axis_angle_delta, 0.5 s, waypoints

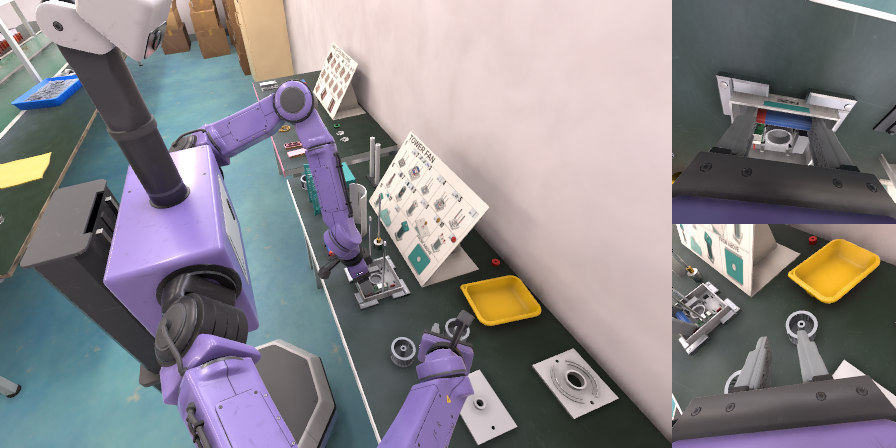R 509 -259 109, 51 58 -64, 75 -66 0, 34. L 418 3 28, 26 -1 -97, 3 100 0, 64. Base. Camera 202 -530 812, 19 70 -69, 94 -33 -7

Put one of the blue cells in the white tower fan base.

right position: 0.0 0.0 0.0
left position: 0.0 0.0 0.0; rotation: -0.30 -0.95 0.07 0.1; gripper: 7.9
base: 0.0 0.0 0.0
